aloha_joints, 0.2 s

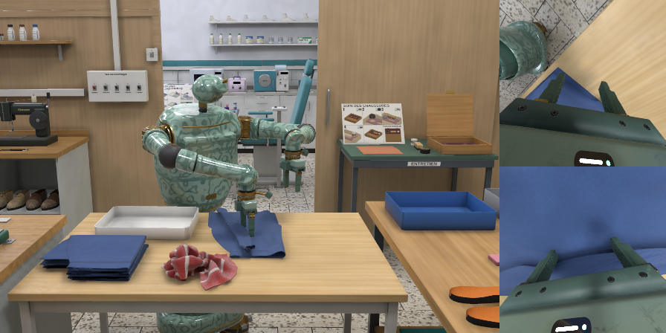R joints 101 23 -105 79 -115 88 -37, 576 -123 819, 1 0 -100, 92 -38 1, 100. L joints 99 32 -82 93 128 -118 6, 540 143 931, 0 -1 -100, 100 -8 0, 65. Torso joints 240. Base. Camera 2015 -1264 1490, -76 61 -23, 63 78 -1
[1.732, 0.558, -1.429, 1.629, 2.237, -2.064, 0.111, 0.59, 1.762, 0.400, -1.832, 1.380, -2.001, 1.541, -0.649, 0.91, 0.240, 0.000, 0.000, 0.000]

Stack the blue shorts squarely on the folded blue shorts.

[1.733, 0.558, -1.429, 1.629, 2.237, -2.064, 0.111, 0.59, 1.769, 0.464, -1.840, 1.449, -2.008, 1.536, -0.643, 0.91, 0.240, 0.000, 0.000, 0.000]
